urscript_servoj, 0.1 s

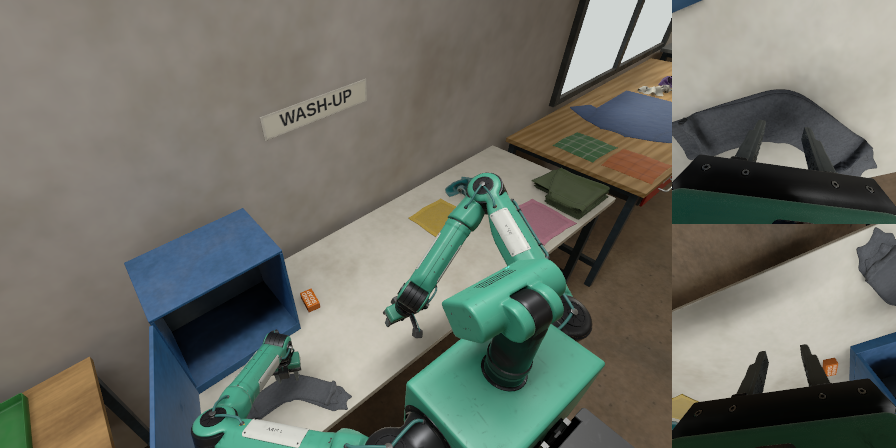R joints 107 28 -128 130 -120 63 -60, 467 -110 225, 34 0 -94, 16 99 6, 44. L joints 74 41 -106 87 -101 64 23, 603 258 61, 0 0 -100, -45 -89 0, 50. Torso joints 767. Base. Camera -91 420 1326, 65 -39 -65, -58 -81 -8
servoj([1.8697, 0.4843, -2.2304, 2.2627, -2.0910, 1.0945, -1.0476]) # right
rq_move(152) # right
servoj([1.2998, 0.7139, -1.8435, 1.5101, -1.7683, 1.1147, 0.4001]) # left
rq_move(138) # left
set_torso([0.767])
set_base([0.000, 0.000, 0.0000])

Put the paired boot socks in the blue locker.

servoj([1.2730, 0.6984, -1.8469, 1.4805, -1.7802, 1.0910, 0.3951]) # left
set_base([0.000, 0.000, 0.0003])
